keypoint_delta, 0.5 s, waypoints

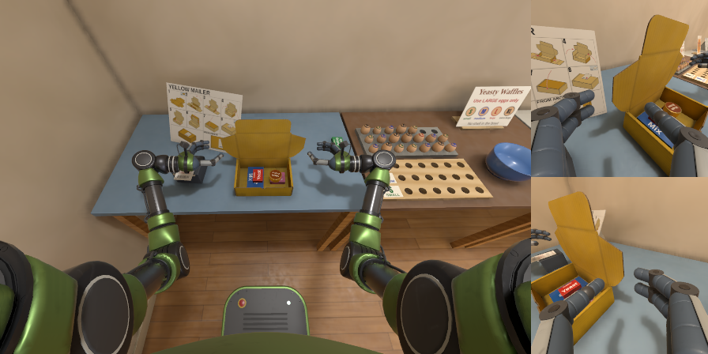R 203 589 539, -65 26 72, 74 0 67, 40, tips 0 -29 146, 12 28 146, -12 28 146. L -213 588 538, 64 26 72, 75 0 -67, 69, tips 0 44 145, 12 -42 146, -12 -42 146. Base. Camera 1592, 0 82 57, 100 0 0

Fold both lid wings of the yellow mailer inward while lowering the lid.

R479500552502501500495501495t500500499i500500500m500501500 L519499549482500516519500483t500488500i500512500m500512500 B500500500
